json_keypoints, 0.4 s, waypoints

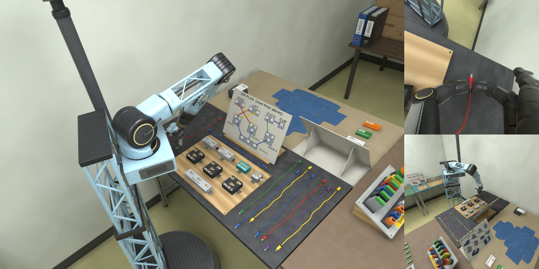R 214 493 99, -52 14 -84, -53 72 45, 5, tips 0 -16 158, 30 98 175, 0 12 160, -30 98 175. Camera 99 -960 1393, 17 74 -66, 94 -32 -11
{"arm": {"points": [276.6, 476.2, 199.6, 220.2, 484.3, 93.2, 207.1, 502.4, 104.5], "thumb": [0.0, -16.4, 158.1], "index": [30.3, 98.4, 174.9], "middle": [0.0, 11.9, 160.1], "ring": [-30.3, 97.8, 175.3]}}

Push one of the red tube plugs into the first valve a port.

{"arm": {"points": [322.6, 400.1, 222.8, 290.2, 449.0, 117.6, 275.4, 457.5, 128.0], "thumb": [0.0, -4.4, 151.1], "index": [30.3, 94.1, 176.4], "middle": [0.0, -7.1, 148.1], "ring": [-30.3, 94.5, 176.3]}}
